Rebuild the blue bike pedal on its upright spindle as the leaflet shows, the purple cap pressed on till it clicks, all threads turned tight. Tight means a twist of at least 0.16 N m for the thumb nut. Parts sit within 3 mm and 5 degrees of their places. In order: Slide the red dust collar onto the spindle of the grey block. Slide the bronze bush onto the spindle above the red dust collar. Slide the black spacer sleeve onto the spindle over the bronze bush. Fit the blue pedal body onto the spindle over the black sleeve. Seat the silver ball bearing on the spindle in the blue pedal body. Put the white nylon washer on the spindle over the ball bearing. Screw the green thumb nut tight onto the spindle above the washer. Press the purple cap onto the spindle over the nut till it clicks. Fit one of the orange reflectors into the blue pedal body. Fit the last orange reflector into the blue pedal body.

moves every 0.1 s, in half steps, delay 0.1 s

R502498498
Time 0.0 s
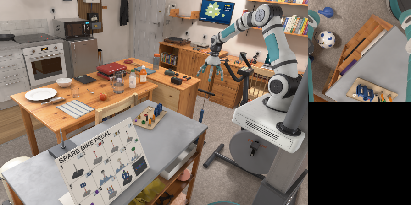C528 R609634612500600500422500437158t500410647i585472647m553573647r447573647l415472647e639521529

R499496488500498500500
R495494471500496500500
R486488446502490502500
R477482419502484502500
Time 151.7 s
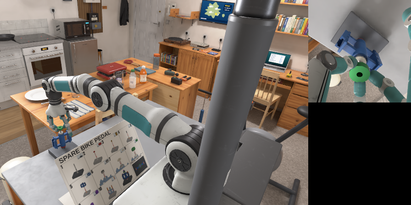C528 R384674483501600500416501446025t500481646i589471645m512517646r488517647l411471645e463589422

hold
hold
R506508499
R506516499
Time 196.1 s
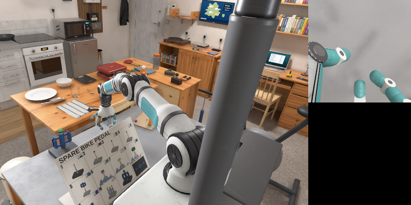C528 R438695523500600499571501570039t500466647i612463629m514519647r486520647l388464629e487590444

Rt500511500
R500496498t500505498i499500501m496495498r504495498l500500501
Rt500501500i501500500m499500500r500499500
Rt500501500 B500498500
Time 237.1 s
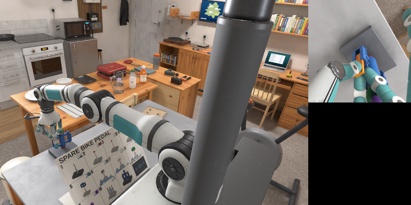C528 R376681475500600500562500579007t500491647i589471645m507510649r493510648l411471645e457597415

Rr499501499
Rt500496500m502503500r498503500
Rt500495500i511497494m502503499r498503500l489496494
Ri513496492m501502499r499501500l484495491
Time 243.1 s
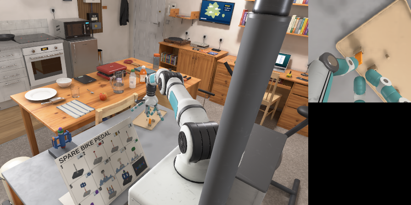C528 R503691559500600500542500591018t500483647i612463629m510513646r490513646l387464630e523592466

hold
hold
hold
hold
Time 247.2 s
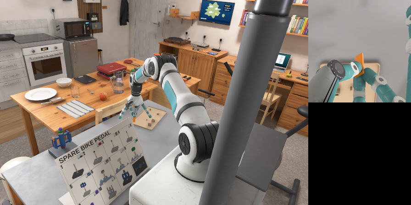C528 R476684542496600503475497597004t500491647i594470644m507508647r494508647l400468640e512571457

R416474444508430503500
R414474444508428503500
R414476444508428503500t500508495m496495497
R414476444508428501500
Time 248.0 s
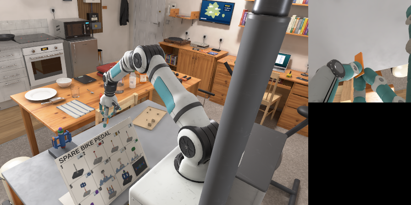C528 R438674519488599506403487522004t500492646i594470644m507509647r494508647l400468640e497559443

R414478444512432501500
R414478444512434501500
R416478444512436499500
R416480444512438499500
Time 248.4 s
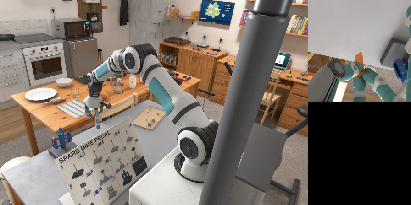C528 R419669507485599507405488471004t500492646i594470644m507509647r494508647l400468640e490558436

R417482448510444501500
R425486451510450501500
R438490459508460501500
R451494468506470501500
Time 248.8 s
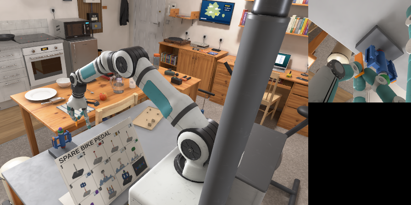C528 R401666495482598508426492433004t500492646i594470644m507509647r494508647l400468640e483560430

R470504480504482500500
R489516491502492500500
R502518498
hold
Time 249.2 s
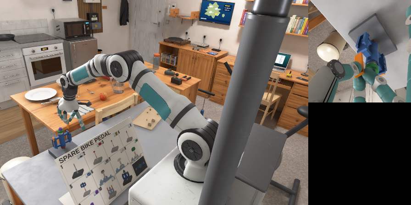C528 R393667490481598509437495422004t500492646i594470644m507509647r494508647l400468640e479563428

Rm495495497
R504498500
hold
hold
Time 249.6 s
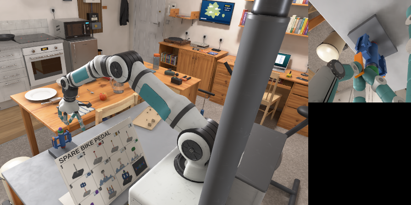C528 R393668490481598509437495422004t500492646i594470644m507509647r494508647l400468640e479563429

hold
R506498503
R506498505
hold
R504498500
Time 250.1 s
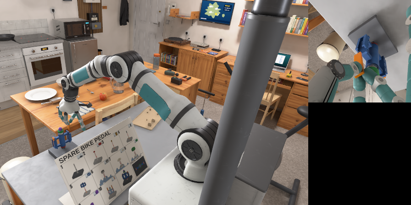C528 R393668491481598509437495422004t500492646i594470644m507509648r494508647l400468640e479564429

hold
hold
R504506498500502502500m494495496r505495497
R506516497499504506500
R505520494
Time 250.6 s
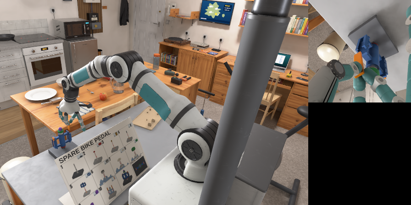C528 R394670491480598509437494423004t500492646i594470644m506509648r494509647l400468640e479563429

R501514494
R500512496
R502508498
R504504498
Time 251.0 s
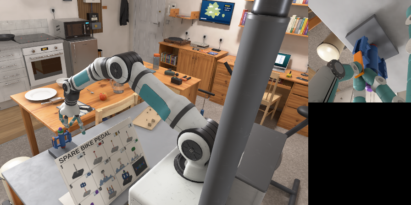C528 R393673490479597509436493423004t500492646i594470644m506509648r494509648l400468640e479564429

R506502497
R504500498497500494500
R498502502493500487500
R491508505492500483500
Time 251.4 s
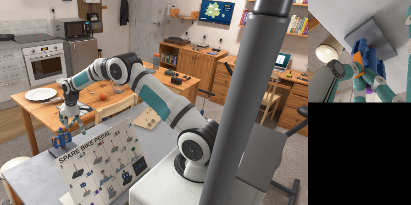C528 R394674489482598507436494424004t500492646i594470644m506509648r494509648l400468640e478565429

R491510507492500481500
R491516509492500481500
R493522507492498483500t500505498m495493496r505494496
R498526504493498489500
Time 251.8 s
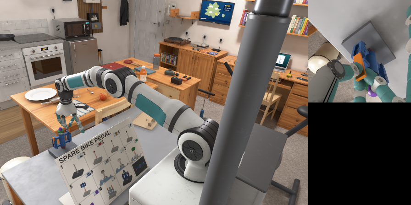C528 R391676491495600502435498424004t500493646i594470644m506510648r494509648l400468640e473580432

R502526500
R504522498
hold
Rr507494495
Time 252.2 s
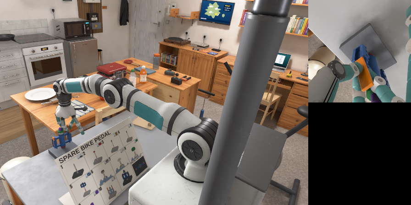C528 R391680492498600500436498423003t500493646i594470644m505509648r493508648l400468640e472591433

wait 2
R504500498
R504496498r508495496
R504490498
R504484498t499505497i500500499m496494496r507496496
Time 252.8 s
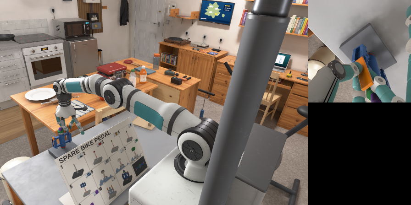C528 R391680492498600500436498423003t500493646i594470644m506509648r493508647l400468640e472592433

R504480498t499504498i502499499m496495496r506497496l499500499
R504478498m495496496l498499498
R504484498i501499499
Ri503499498l501500500
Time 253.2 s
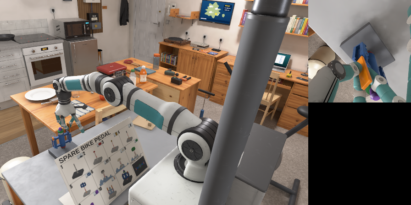C528 R391677491498600500436498423003t500492646i595469643m507508647r494508647l400468640e472589432

Rr503495497l503501502
Ri502500499
Ri501500499r504495497l503501502
B500493500
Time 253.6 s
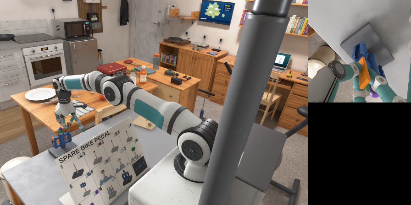C528 R391676491498600500436498423003t500492647i598468641m507508647r493508647l401468640e472588432

B499480500
Ri499500500m494496497r505497497 B498469500
B498469500
B499480500
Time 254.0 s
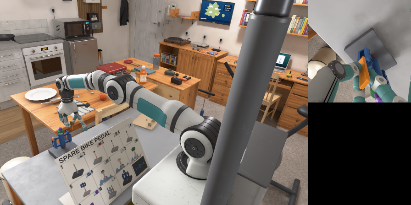C528 R393676495498600500436499423003t500492647i598468641m507508647r493507647l403469641e477588438

hold
hold
Rr506497497
hold
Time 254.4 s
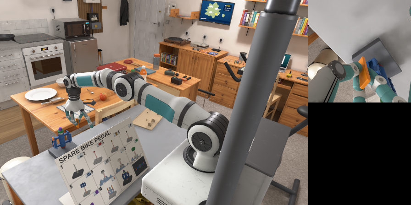C528 R400676501498600499436498423003t500492647i597469641m507508647r494508647l403469641e480588442

hold
hold
hold
hold
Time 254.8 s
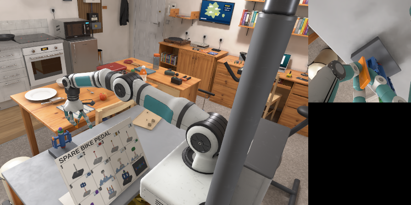C528 R399676501498600500436498423003t500492647i597469641m507508647r494508647l403469641e480588442

R506498501
R519500508t500503498r507497496
R536504518
R563508533500500500500
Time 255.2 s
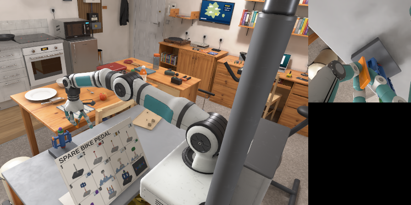C528 R399676501498600500436498423003t500492647i597469641m507508647r494508647l403469641e480587442

R585514548498502498500
R596516555r503496498
R600518556498502498500
R601518554498502496500m494497497r504495497
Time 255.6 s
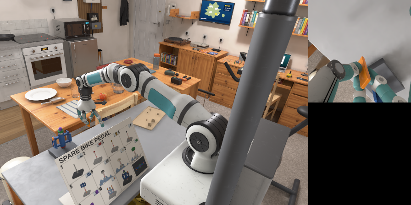C528 R416679510499600499435498424003t500492646i597469641m507508647r494508647l403469641e487579447

R599518553
R599518553498500498500
R598516555498502498500r506496496
R598518555498502496500
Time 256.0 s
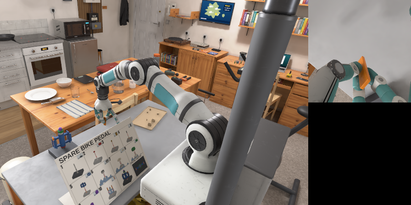C528 R437684522501600497435499424003t500492646i597469641m507508647r493507647l403469641e496575454

R599518553498502496500
R599518553498502496500
R598518555
R599518553498500496500
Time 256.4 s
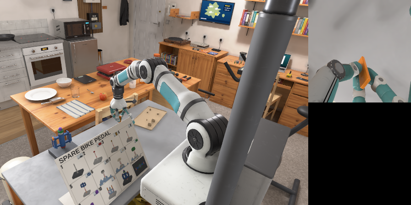C528 R458688534503600496433499425003t500492646i597469641m507508647r494507647l403469641e505577461

R599518553498502496500
R596518555
R597518553500502498500
R595516551498502496500
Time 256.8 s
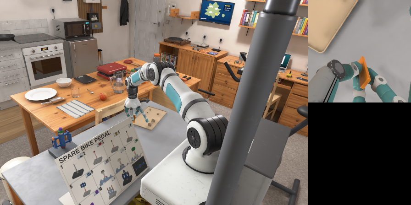C528 R479692547505600494433499426003t500492646i597469641m507508647r494507647l403469641e514583468

R591516549m493497496r507496496
R578516541
R561510533500500498500
R542506521t500504498m496496497r503496498
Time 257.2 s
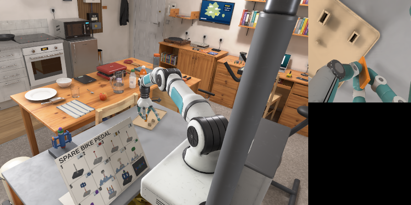C528 R498696558507600493432500427003t500492646i597469641m507508647r494507647l403469641e523592473

R525502511
R512500503
Rr505497497
Rt500503498
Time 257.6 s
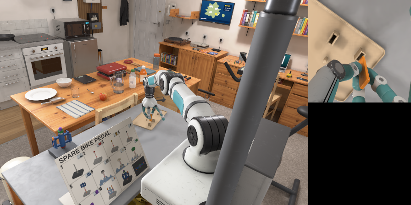C528 R504698561508599493432500427003t500492646i597469641m507508647r493507647l403469641e526597474

hold
hold
hold
R498496496
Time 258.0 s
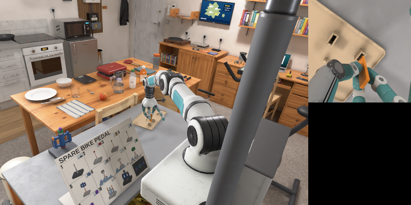C528 R504698561508599493432500427003t500492646i597469641m507508647r494507647l403469641e526597474

R497496494
hold
hold
hold
